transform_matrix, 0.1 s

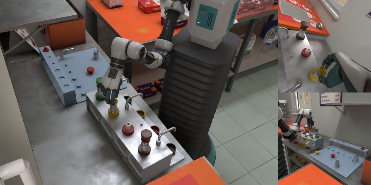R 576 -170 1007, 2 0 -100, 98 22 1, 31, tips 15 25 124, 24 72 125, 6 68 124, -10 41 63, -22 40 56. Base. Camera 1294 336 1834, -66 -35 -67, -53 85 7
matrix: -0.217 0.976 0.016 0.576 0.976 0.217 -0.004 -0.170 -0.008 0.014 -1.000 1.007; gripper: 0.031; thumb: 0.015 0.025 0.124; index: 0.024 0.072 0.125; middle: 0.006 0.068 0.124; ring: -0.010 0.041 0.063; little: -0.022 0.040 0.056
base: 0.000 0.000 0.000

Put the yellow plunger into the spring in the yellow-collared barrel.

matrix: -0.217 0.976 0.013 0.575 0.976 0.217 -0.005 -0.169 -0.008 0.012 -1.000 1.025; gripper: 0.029; thumb: 0.015 0.026 0.124; index: 0.024 0.068 0.126; middle: 0.006 0.072 0.125; ring: -0.010 0.041 0.065; little: -0.022 0.040 0.058
